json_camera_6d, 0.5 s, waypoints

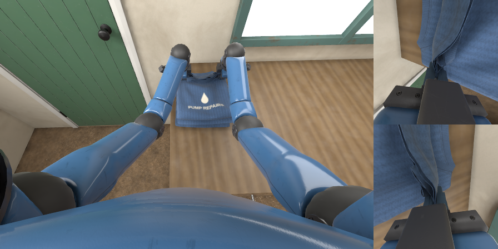R 188 -257 871, -1 12 99, -2 -99 12, 10. L -27 -251 868, -1 12 99, 3 99 -12, 9. Base. Camera 1523, 0 -47 -88
{"right": {"position": [0.188, -0.257, 0.871], "rotation": [-1.000, 0.021, -0.010, -0.022, -0.992, 0.123], "gripper": 0.010}, "left": {"position": [-0.027, -0.251, 0.868], "rotation": [1.000, -0.026, 0.016, 0.028, 0.992, -0.120], "gripper": 0.009}, "base": [0.000, 0.000, 0.000]}

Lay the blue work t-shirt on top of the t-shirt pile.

{"right": {"position": [0.188, -0.258, 0.882], "rotation": [-1.000, 0.021, -0.010, -0.022, -0.989, 0.149], "gripper": 0.006}, "left": {"position": [-0.027, -0.252, 0.879], "rotation": [1.000, -0.030, 0.009, 0.031, 0.989, -0.146], "gripper": 0.005}, "base": [0.000, 0.000, 0.000]}
